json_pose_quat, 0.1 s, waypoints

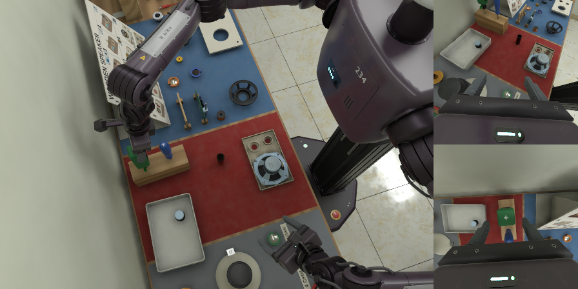R 646 -95 246, 23 1 -97, 4 -100 0, 72. L 350 239 197, 29 -64 -71, -91 -42 0, 84. Base. Camera 513 323 1149, -9 -36 -93, -96 29 -3
{"right": {"position": [0.646, -0.095, 0.246], "rotation": [0.003, -0.993, -0.021, -0.117], "gripper": 0.072}, "left": {"position": [0.350, 0.239, 0.197], "rotation": [0.208, 0.778, -0.498, 0.320], "gripper": 0.084}, "base": [0.000, 0.000, 0.000]}

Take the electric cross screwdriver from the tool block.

{"right": {"position": [0.646, -0.094, 0.246], "rotation": [0.003, -0.993, -0.021, -0.118]}, "left": {"position": [0.351, 0.238, 0.196]}, "base": [0.001, 0.001, 0.001]}
